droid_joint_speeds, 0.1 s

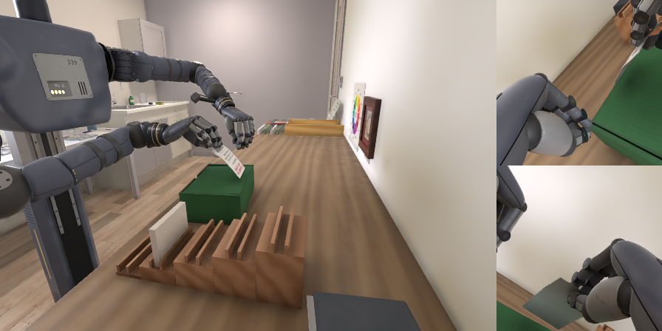R joints 42 10 -83 109 -45 -74 78, 509 117 173, 79 22 -58, 55 18 82, 0, tips 15 41 124, 22 52 125, 4 52 124, -12 51 121, -28 50 110. L joints 80 77 -98 122 45 -29 49, 510 251 141, 20 -20 -96, -90 34 -26, 0, tips 15 -41 124, 21 -51 125, 4 -50 125, -12 -51 122, -27 -53 110. Torso joints 720. Camera 859 -444 327, -40 86 -31, 91 41 -2

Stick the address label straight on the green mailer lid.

[-0.07, 0.03, -0.06, -0.09, -0.11, 0.08, 0.07, 1.00, 0.000, 0.000, 0.000, 0.000, 0.000, 0.000, 0.000, 0.000, 0.000, 0.000, 0.000, 0.000, 0.000, 0.000, 0.000, 0.00, 0.01, 0.00, 0.01, -0.01, 0.00, 0.01, 1.00, 0.000, 0.000, 0.000, 0.000, 0.000, 0.000, 0.000, 0.000, 0.000, 0.000, 0.000, 0.000, 0.000, 0.000, 0.000, 0.000]
